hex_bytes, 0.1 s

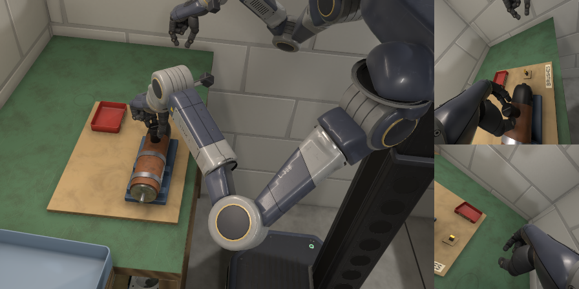R -54 629 1058, -6 100 1, -99 -6 14, 6, tips 15 32 125, 16 62 125, 6 44 75, -10 40 66, -21 39 59. L -101 697 764, 0 100 -1, 55 -1 -84, 32, tips 14 -23 124, 24 -70 125, 6 -70 125, -9 -41 61, -21 -39 54. Base. Camera 1685, 5 70 71, 100 -8 0

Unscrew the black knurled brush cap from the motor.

800800800800800800EFA800800800800800800800800800800800800800800800800800800807805A55AAF8008008008008008008008008008007F880C800800800800800800
